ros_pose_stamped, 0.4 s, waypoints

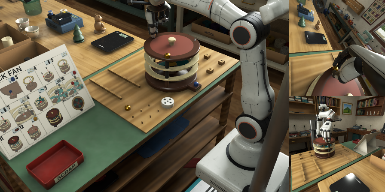R 676 -94 217, 0 -1 -100, 68 -73 1, 16, tips 22 49 176, 34 86 178, 9 87 178, -14 57 89, -30 56 80. Base. Camera -240 860 883, 56 -54 -62, -71 -70 -3
pose: {position: {x: 0.6760, y: -0.0935, z: 0.2167}, orientation: {x: 0.930, y: 0.368, z: 0.001, w: 0.004}}
gripper: {position: 0.0162}
thumb: {thumb_x: 0.0217, thumb_y: 0.0487, thumb_z: 0.1756}
index: {index_x: 0.0336, index_y: 0.0858, index_z: 0.1778}
middle: {middle_x: 0.0087, middle_y: 0.0866, middle_z: 0.1779}
ring: {ring_x: -0.0140, ring_y: 0.0568, ring_z: 0.0890}
little: {little_x: -0.0298, little_y: 0.0559, little_z: 0.0799}
base: {forward: 0.0000, left: 0.0000, turn_left: 0.000}

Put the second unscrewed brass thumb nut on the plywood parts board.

pose: {position: {x: 0.6743, y: -0.0934, z: 0.2168}, orientation: {x: 0.811, y: 0.585, z: -0.003, w: 0.003}}
gripper: {position: 0.0005}
thumb: {thumb_x: 0.0226, thumb_y: 0.0568, thumb_z: 0.1736}
index: {index_x: 0.0326, index_y: 0.0807, index_z: 0.1765}
middle: {middle_x: 0.0085, middle_y: 0.0806, middle_z: 0.1759}
ring: {ring_x: -0.0138, ring_y: 0.0578, ring_z: 0.0824}
little: {little_x: -0.0297, little_y: 0.0575, little_z: 0.0746}
base: {forward: 0.0000, left: -0.0002, turn_left: 0.000}
